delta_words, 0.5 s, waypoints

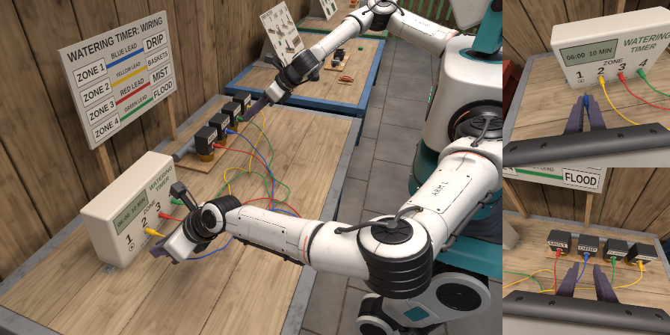R -10 536 1027, -62 75 25, 37 0 93, 34. L -218 626 535, -63 71 30, 42 -1 91, 12. Base. Camera 691, 0 59 81, 100 1 0

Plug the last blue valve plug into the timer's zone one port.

R right 0 L left 21 down 12 away 3 ccw 3 close 12 B500500500
